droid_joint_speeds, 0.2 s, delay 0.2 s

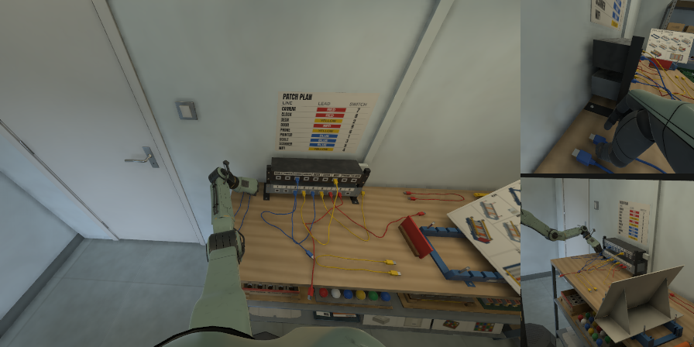R joints 29 45 50 -43 -83 116, 651 -495 42, 32 -32 -89, -71 -70 0, 16, tips 19 31 148, 20 81 150, 8 53 90, -14 49 79. Torso joints 644. Base. Head -43 41. Camera 92 -58 782, 55 -51 -66, -68 -74 0

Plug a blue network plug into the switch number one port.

[0.00, 0.05, -0.25, -0.03, 0.13, 0.15, 0.85, 0.000, 0.000, 0.000, 0.000, 0.000, 0.000, 0.000, 0.000, 0.000, 0.000, 0.000, 0.000, 0.000, 0.000, 0.000, 0.00, 0.00, 0.00]
